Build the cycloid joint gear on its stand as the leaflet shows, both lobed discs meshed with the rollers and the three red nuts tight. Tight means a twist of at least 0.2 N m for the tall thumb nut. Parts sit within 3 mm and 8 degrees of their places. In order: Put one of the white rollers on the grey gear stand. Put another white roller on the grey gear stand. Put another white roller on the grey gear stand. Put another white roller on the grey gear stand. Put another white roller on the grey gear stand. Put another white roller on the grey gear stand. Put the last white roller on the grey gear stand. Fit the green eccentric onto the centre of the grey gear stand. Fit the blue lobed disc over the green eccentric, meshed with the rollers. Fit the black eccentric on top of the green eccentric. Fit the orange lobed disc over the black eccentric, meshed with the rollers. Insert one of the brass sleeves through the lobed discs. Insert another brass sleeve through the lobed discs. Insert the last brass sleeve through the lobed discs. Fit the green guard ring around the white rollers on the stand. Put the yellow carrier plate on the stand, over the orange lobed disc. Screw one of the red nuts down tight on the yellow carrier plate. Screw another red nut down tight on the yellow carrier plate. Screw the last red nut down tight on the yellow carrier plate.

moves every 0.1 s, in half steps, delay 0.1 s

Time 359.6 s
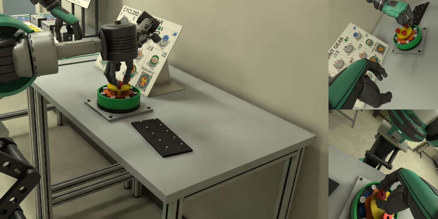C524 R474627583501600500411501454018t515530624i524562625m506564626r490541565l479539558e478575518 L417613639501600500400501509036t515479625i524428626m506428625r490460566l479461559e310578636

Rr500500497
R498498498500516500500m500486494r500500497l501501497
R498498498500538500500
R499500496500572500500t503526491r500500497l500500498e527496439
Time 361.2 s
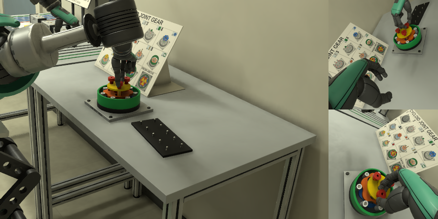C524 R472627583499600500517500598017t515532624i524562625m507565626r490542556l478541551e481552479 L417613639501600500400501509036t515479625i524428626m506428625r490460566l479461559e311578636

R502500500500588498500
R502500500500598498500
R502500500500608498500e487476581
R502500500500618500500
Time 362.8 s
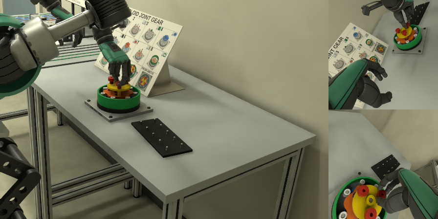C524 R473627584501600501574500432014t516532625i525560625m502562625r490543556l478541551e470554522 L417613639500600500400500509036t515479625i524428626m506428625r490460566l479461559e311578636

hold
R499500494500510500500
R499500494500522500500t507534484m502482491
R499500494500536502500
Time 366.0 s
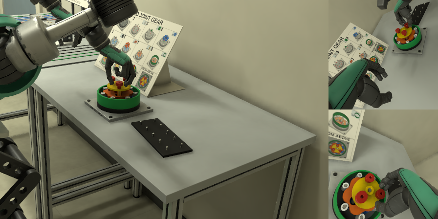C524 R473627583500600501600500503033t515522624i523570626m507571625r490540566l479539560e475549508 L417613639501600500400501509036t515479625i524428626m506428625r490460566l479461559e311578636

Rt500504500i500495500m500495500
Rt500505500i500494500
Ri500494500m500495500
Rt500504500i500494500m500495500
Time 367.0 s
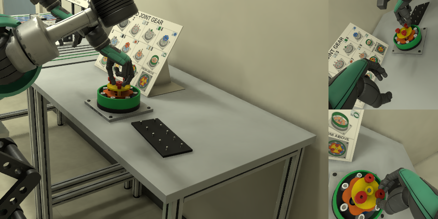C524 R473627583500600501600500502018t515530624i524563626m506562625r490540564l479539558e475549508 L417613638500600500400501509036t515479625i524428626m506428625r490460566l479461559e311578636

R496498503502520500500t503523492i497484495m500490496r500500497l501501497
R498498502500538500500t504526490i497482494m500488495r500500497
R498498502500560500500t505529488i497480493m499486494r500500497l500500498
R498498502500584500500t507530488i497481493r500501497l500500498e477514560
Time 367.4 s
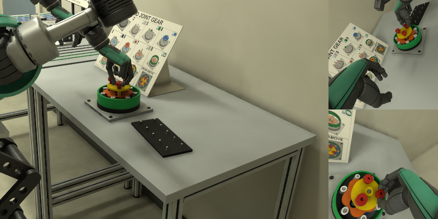C524 R473627583500600501599500483017t511531624i524562626m507562625r490540561l479540555e474550513 L417613638500600500400500509036t515479625i524428626m506428625r490460566l479461559e311578636

R498498502500602500500t510529488l500500498
R500498500500612502500t513532486i495482493m500483493r500501497l500501498
R500498500500596502500m500483492
R498498498498556500500t517531487i495481493r500501498l500501499
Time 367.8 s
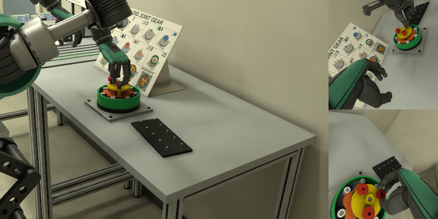C524 R473627583501600501564501423013t506533622i525561626m506562625r490541558l479540552e470556524 L417613639500600500400500509036t515479625i524428626m506428625r490460566l479461559e311578636

Ri497480492l500501499
Rt519529487i496478491m500488494r500501499
Ri495477490m501491496r499501499l500501499
Rt510518494i496485495m500497499r500501500
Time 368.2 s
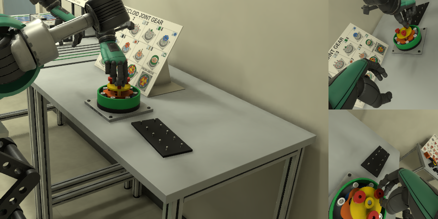C524 R472627583501600500552499414008t509535622i525563626m505554622r490542556l478541551e469557526 L416613638501600500400501509036t515479625i524428626m506428625r490460566l479461559e310578636

Rt500503499i500497499m500502500r500499500l500500501
Rt498499500i498500500m499504501l500499501
Rt499498500i500501500m500504501
Rt500498500i500501500m500504501
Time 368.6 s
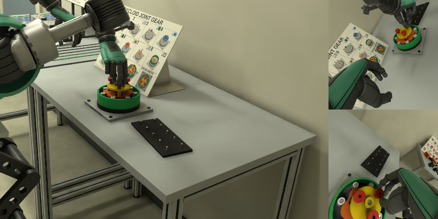C524 R472627583501600500551500414012t507534623i526565627m505556622r490541556l478541552e469557526 L417613638501600500400501509036t515479625i524428626m506428625r490460566l479461559e310578636

Rt501497500i500501500m500504501
Rt503492501i499506499m500510501r500499502l501500502
Rt506487501i498508499m501514501r500499505l501499504
Rt507489501i498506499m502515501l501499503
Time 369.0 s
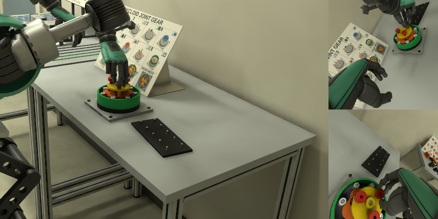C524 R473627583501600501552500414024t509528623i526569626m505565624r490541558l478541553e469557526 L417613639500600500400501509036t515479625i524428626m506428625r490460566l479461559e311578636

Rt505495501m502506501l501498503
R500498500t502500501i499500500m501500501r500500502l501499503
Rr500500502
R500488498502496500500m500498500r500500502l500500502
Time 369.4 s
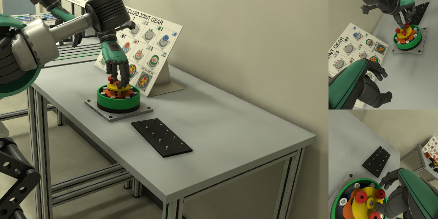C524 R473627583501600501552500414038t515520624i524573626m506574625r490540562l479539557e469557526 L417613639501600500400501509036t515479625i524428626m506428625r490460566l479461559e311578636

R501464492502488500500r500500502e501470480
R501444484500472500500r500500502l500500501
R500444472500454500500r500500502l500500501
R500456464500440500500e506442434
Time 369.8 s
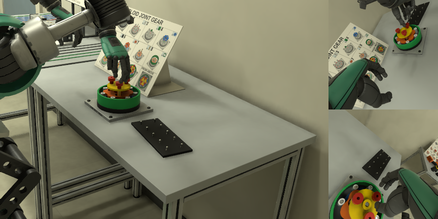C524 R473620581501600501563500422037t515521625i524573626m506572625r490540565l479539559e470550519 L417613639501600500400501509036t515479625i524428626m506428625r490460566l479461559e310578636

R502464459500434500500e502438425
R502466459498432500500e505452420
R500468460498434500500
R500470460500434500500
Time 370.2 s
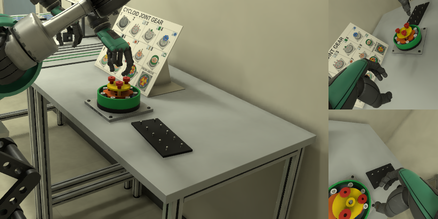C524 R473612573500600501591500459037t515521625i524573626m506572625r490540565l479539559e472540503 L417613639501600500400501509036t515479625i524428626m506428625r490460566l479461559e310578636

R500472460500434500500
R500472460500434500500
R502472461500434500500
R502470461500434500500
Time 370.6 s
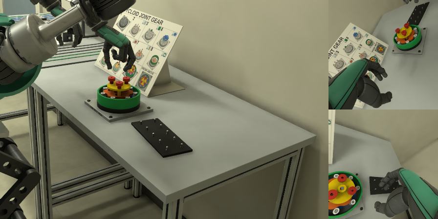C524 R473607565500600502600500505037t515521625i524573626m506572625r490540565l479539559e476542482 L417613639501600500400501509036t515479625i524428626m506428625r490460566l479461559e310578636

R500470460500434500500
R501476465500442500500
R501486480500466500500
hold
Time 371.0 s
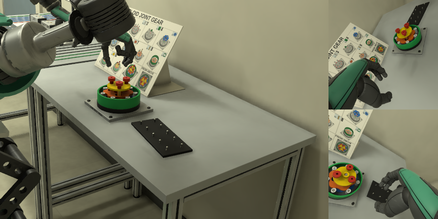C524 R473601558499600502589500546037t515521625i524573626m506572625r490540565l479539559e476548463 L417613638501600500400501509036t515479625i524428626m506428625r490460566l479461559e310578636

hold
hold
hold
hold
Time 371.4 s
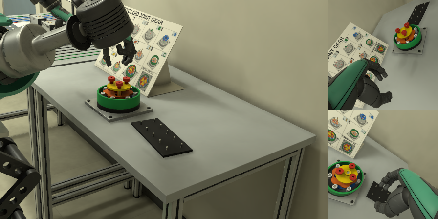C524 R473601558499600501588500547037t515521625i524573626m506572625r490540565l479539559e476549463 L417613639501600500400501509036t515479625i524428626m506428625r490460566l479461559e310578636

hold
hold
hold
hold
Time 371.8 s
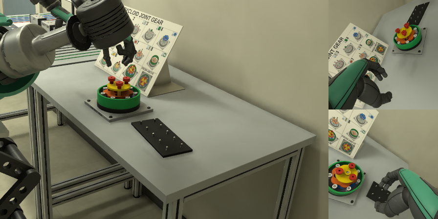C524 R473601558499600501588500547037t515521625i524573626m506572625r490540565l479539559e476549463 L417613638501600500400501509036t515479625i524428626m506428625r490460566l479461559e310578636

hold
hold
hold
hold
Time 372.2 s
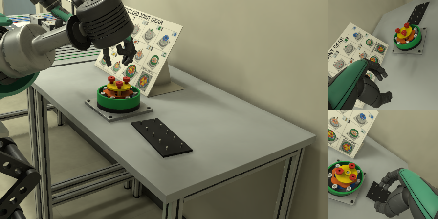C524 R473601558499600501588500547037t515521625i524573626m506572625r490540565l479539559e476549463 L417613638501600500400501509036t515479625i524428626m506428625r490460566l479461559e310578636

hold
hold
hold
hold
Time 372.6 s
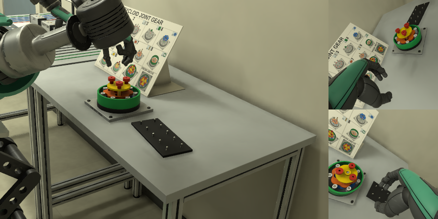C524 R473601558499600501588500547037t515521625i524573626m506572625r490540565l479539559e476549463 L417613638501600500400501509036t515479625i524428626m506428625r490460566l479461559e310578636

done
